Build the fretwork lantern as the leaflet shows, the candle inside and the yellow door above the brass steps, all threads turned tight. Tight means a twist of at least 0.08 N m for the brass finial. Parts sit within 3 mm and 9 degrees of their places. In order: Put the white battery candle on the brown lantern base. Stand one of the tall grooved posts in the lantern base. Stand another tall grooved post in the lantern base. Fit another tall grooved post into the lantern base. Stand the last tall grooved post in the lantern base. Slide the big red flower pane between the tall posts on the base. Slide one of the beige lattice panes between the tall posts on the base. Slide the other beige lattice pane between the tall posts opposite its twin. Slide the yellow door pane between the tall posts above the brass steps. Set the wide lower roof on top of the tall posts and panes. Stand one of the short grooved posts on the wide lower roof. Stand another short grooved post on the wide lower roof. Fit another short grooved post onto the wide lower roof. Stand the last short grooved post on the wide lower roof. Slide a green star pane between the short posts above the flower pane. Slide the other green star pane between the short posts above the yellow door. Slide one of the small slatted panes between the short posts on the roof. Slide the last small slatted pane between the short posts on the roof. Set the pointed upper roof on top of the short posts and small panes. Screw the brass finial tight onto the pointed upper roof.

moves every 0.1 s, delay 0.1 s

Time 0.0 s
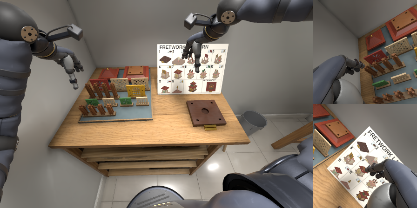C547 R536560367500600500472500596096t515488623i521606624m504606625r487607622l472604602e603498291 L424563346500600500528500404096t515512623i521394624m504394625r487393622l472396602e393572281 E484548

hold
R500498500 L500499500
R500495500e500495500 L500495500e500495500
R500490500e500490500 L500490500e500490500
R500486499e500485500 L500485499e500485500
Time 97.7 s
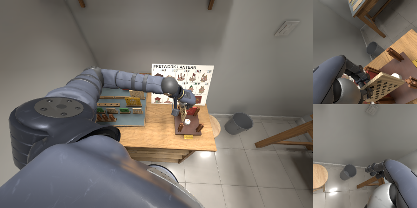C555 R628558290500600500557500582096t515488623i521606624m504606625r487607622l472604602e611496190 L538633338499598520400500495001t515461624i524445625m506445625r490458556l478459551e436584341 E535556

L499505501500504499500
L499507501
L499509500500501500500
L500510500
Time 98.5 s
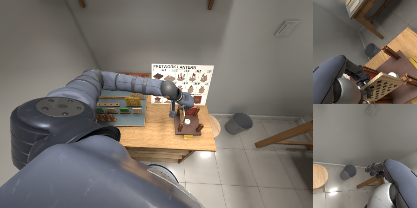C555 R628558290500600500557500582096t515488623i521606624m504606625r487607622l472604602e611496190 L538638338500598520400501499001t515461624i524445625m506445625r490458556l478459551e435585340 E535556

hold
L501510500
L501523500
L500534500
L500539501
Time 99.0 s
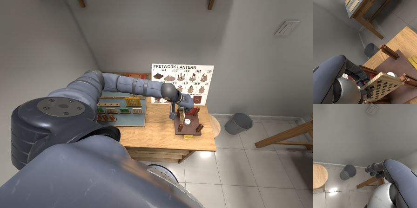C555 R628558290500600500557500582096t515488623i521606624m504606625r487607622l472604602e611496190 L538643338500598520400501499001t515461624i524445625m506445625r490458556l478459551e435587340 E535556

L500536500
L500529500
L500520500
L500513499
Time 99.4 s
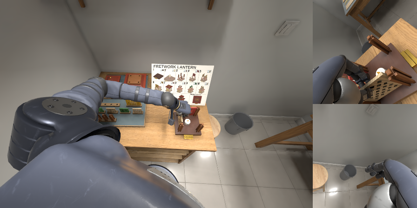C555 R628558290500600500557500582096t515488623i521606624m504606625r487607622l472604602e611496190 L538658338500598520400500499001t515461624i524445625m506445625r490458556l478459551e436593336 E535556

L500507499
hold
hold
Lt501490497i499504499m500506497r500499500
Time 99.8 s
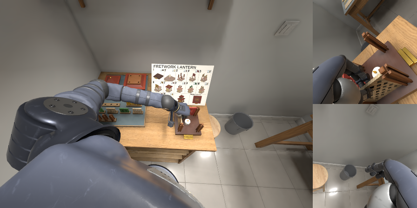C555 R628558290500600500557500582096t515488623i521606624m504606625r487607622l472604602e611496190 L538661338500598520400501499001t515461624i524445625m506445625r490458556l478459551e437595335 E535556

Lt500497499i500501499m500502499
Lt500501500i500499500m500499500r500501500
Lt500502500i500498500m500498500r500501500
Lt500503500i500497500m500497500
Lt500504500i500496500m500496500
Lt500505500i500495500m500496500r500500503l500501501
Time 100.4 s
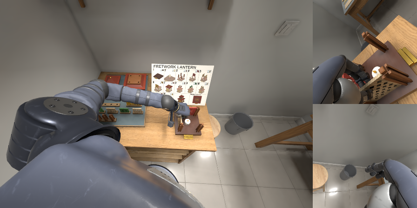C555 R628558290500600500557500582096t515488623i521606624m504606625r487607622l472604602e611496190 L538662338500598520400501499006t515464625i524443625m506442625r490458556l478459551e437595335 E535556

Lm500497500r500501504l501502505
Lr500501507l500501504
hold
L500498500r500500504l500500502
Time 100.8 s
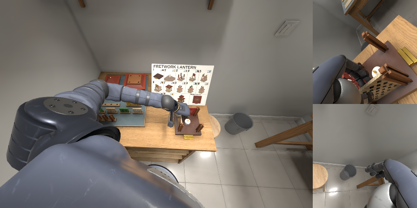C555 R628558290500600500557500582096t515488623i521606624m504606625r487607622l472604602e611496190 L538662338500598520400501499015t515469625i524438625m506438625r490459561l478460555e437595335 E535556

L500489500r500500502
L499479501t500503500i500497500m500497500r500500502
L498474502500499500500l500500502e496487508
L496474503499497500500m500497500e495486508
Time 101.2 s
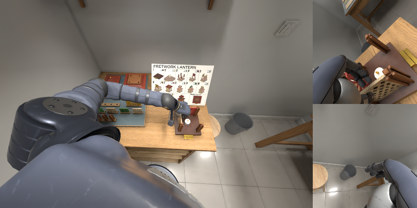C555 R628558290500600500557500582096t515488623i521606624m504606625r487607622l472604602e611496190 L538657338500598520400501499017t515469625i524437625m506437625r490459565l478460557e436593336 E535556

L489480508499493500500
L481487514499489500500l501500501
L475494519498485500500
L471499521497482500500
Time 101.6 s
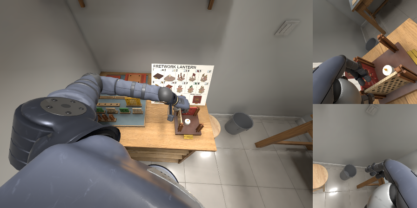C555 R628557290500600500557500582096t515488623i521606624m504606625r487607622l472604602e611496190 L533648341499598519401501489022t515471624i524435625m506435625r490459566l478460559e431588338 E535556

L471501522498482499500
L471501522498482499500
L471501522498482500500
L470501522498482500500
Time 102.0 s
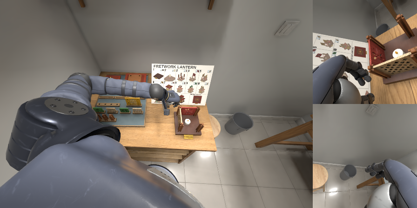C555 R628557290500600500557500582096t515488623i521606624m504606625r487607622l472604602e611496190 L521648350495599515407501463022t515472624i524435625m506434625r490459566l479460559e421586335 E535556

L470501521498482499500
L470501522498481499500
L471501522499481499500
L471501522499482499500
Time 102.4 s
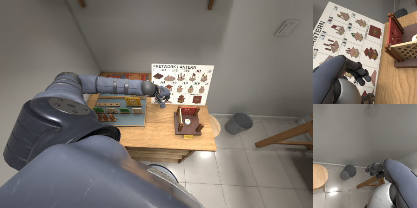C555 R628557290500600500557500582096t515488623i521606624m504606625r487607622l472604602e611496190 L508648360493599510420500439022t515472624i524435625m506434625r490459566l479460559e413582332 E535556

L470501522498482499500e487487497
L470501522498482498500
L470501522499482498500
L470501522499482499500
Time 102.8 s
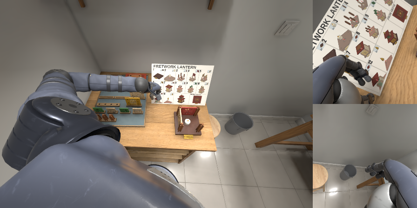C555 R628557290500600500557500582096t515488623i521606624m504606625r487607622l472604602e611496190 L495649369494600505440500420022t515472624i524435625m506434625r490459566l479460559e408577330 E535556

L470501522499482499500
L470501522499482498500
L470501521499482498500
L470500521500482498500
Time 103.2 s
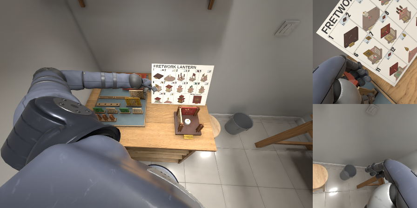C555 R628557290500600500557500582096t515488623i521606624m504606625r487607622l472604602e611496190 L482650378495600502464500407022t515472624i524435625m506434625r490459566l479460559e404574328 E535556

L470501521500482498500
L470502521500482498500
L473506519500483498500
L477510517500486499500
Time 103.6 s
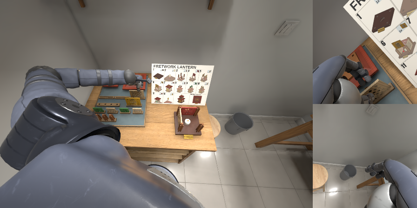C555 R628557290500600500557500582096t515488623i521606624m504606625r487607622l472604602e611496190 L469650388498600500490500401022t515472624i524435625m506434625r490459566l479460559e401572327 E535556

L486514511500491499500
L493515505500495499500
L497510501
L499504500
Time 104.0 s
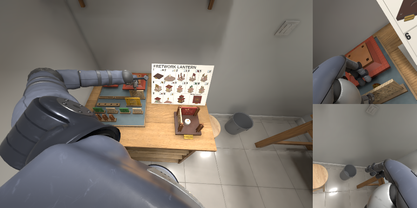C555 R628557290500600500557500582096t515488623i521606624m504606625r487607622l472604602e611496190 L463655393500600500505500400022t515472624i524435625m506434625r490459566l479460559e402574326 E535556

hold
hold
L501508500
L501517500
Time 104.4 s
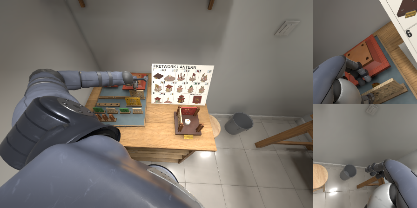C555 R628557290500600500557500582096t515488623i521606624m504606625r487607622l472604602e611496190 L462656393500600500505500400022t515472624i524435625m506434625r490459566l479460559e402574326 E535556

L500520499e506508502
L500517499
L500509500
hold
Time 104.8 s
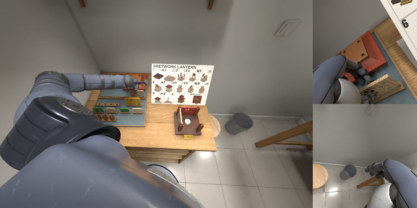C555 R628557290500600500557500582096t515488623i521606624m504606625r487607622l472604602e611496190 L463664393500600500505500400022t515472624i524435625m506434625r490459566l479460559e404578327 E535556

L500500500
Lt500495500i500504500m500504500
Lm500505500
Lt500495500i500505500m500505500
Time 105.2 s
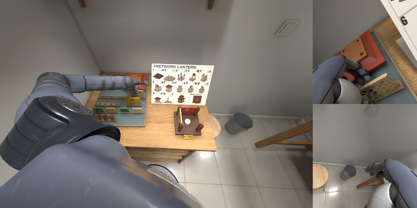C555 R628557290500600500557500582096t515488623i521606624m504606625r487607622l472604602e611496190 L463664393500600500505500400020t515471625i524436625m506435625r490459566l479460559e405578327 E535556

Lt500495500i500505500m500505500
Lt500495500i500505500m500505500
Lt500495500i500505500m500505500
Lt500495500i500505500m500505500
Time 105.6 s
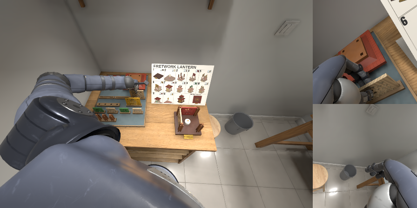C555 R628557290500600500557500582096t515488623i521606624m504606625r487607622l472604602e611496190 L463664393500600500505500400006t515464625i524442625m506442625r490459566l479460559e405578327 E535556

Lt500500499i499505500m500500499
Lt501495498i499501499m500502499
Lt501489496i499503498m500504498r500500498l500500499
Lt502484495i499505498m499507498r500500497l500500497
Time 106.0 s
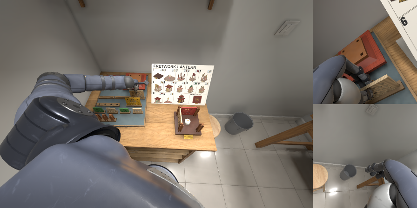C555 R628557290500600500557500582096t515488623i521606624m504606625r487607622l472604602e611496190 L463664393500600500505500400003t515464625i524446626m506444625r490459566l479460559e405578327 E535556

Lt502484495i498507498m499507497r500500497
L500498500i498507497r500500497l501500498
L500493500t502486495r500500497l501499498
L500485500t502486495r500500497l501499498
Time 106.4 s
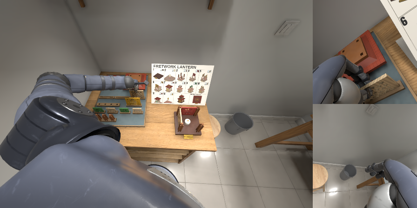C555 R628557290500600500557500582096t515488623i521606624m504606625r487607622l472604602e611496190 L463664393500600500505500400001t515461624i523445626m506444626r490460562l479460556e405578327 E535556

L500474499r500500497l500500498
L502465498500501500500l500500498
L506457494500503500500m500507496r500499497l500500498
L511452489500506500500
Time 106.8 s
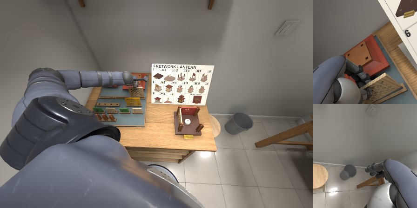C555 R628557290500600500557500582096t515488623i521606624m504606625r487607622l472604602e611496190 L463654392500600500505500400001t515461624i524445625m506444625r490460559l479460554e402573327 E535556

L520456481500510500500l500499498
L528464473499514500500r499499499
L534478467499517500500
L537488466500519500500
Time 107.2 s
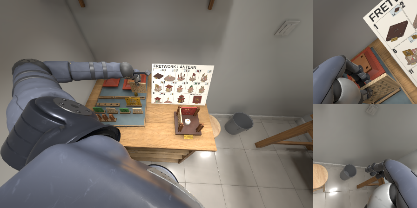C555 R628557290500600500557500582096t515488623i521606624m504606625r487607622l472604602e611496190 L471636384500600500491500400001t515461624i524445625m507445625r490458557l478459551e398564326 E535556

L539495466500519500500t501486495r500499499
L540496468500519500500
L541497469499519500500
L541497471499519500500e517517509
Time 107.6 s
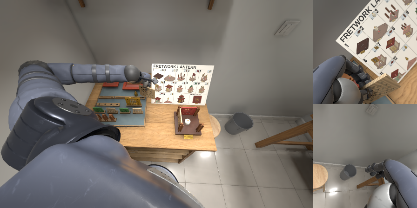C555 R628557290500600500557500582096t515488623i521606624m504606625r487607622l472604602e611496190 L487632370500600500463500407001t515461624i524445625m507445625r490457556l478459551e401568328 E535556

L543496473500519500500e521518511
L544496475500519500500
L545496476500519499500
L545496477500519499500
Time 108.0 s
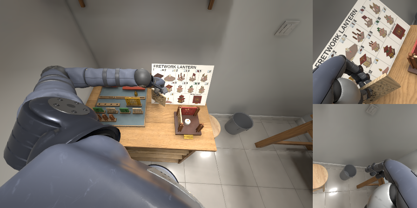C555 R628557290500600500557500582096t515488623i521606624m504606625r487607622l472604602e611496190 L506631358499600500439500421001t515461624i524445625m507445625r490457556l478459551e410576332 E535556

L545496478500519500500
L546496481500519500500
L547496482499519500500
L548496483500519499500e542508512
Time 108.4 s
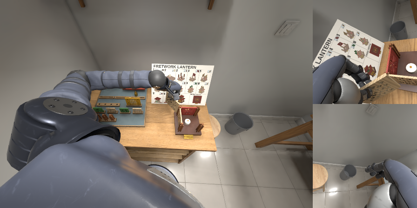C555 R628557290500600500557500582096t515488623i521606624m504606625r487607622l472604602e611496190 L525629349500600500419500442001t515461624i524445625m507445625r490457556l478459551e425585337 E535556

L549496485500519499500
L549496486500519500500
L550495487500519500500
L549496488500519499500
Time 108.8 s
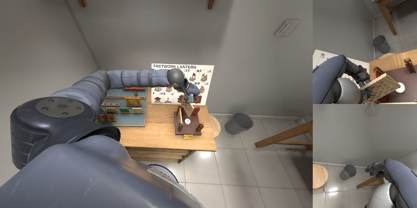C555 R628557290500600500557500582096t515488623i521606624m504606625r487607622l472604602e611496190 L546628342500600500406500467001t515461624i524445625m507445625r490457556l478459551e444588341 E535556

L544500491500516499500
L535506493500513500500
L522512495500509500500
L511515498500505499500
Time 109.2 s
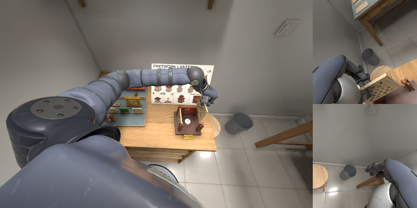C555 R628557290500600500557500582096t515488623i521606624m504606625r487607622l472604602e611496190 L565628338499600500400499491001t515461624i524445625m507445625r490457556l478459551e462588342 E535556

L503511499
hold
hold
hold
